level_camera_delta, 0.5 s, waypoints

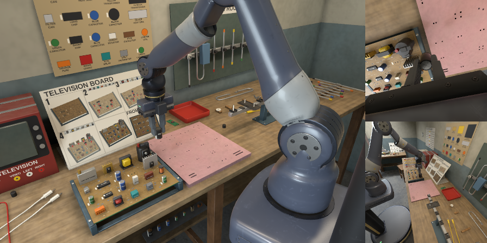R -101 431 751, 0 100 0, 82 0 57, 23. Base. Camera 564, -2 47 88, 100 4 0

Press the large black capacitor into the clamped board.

R424488419500500500477 B500500500
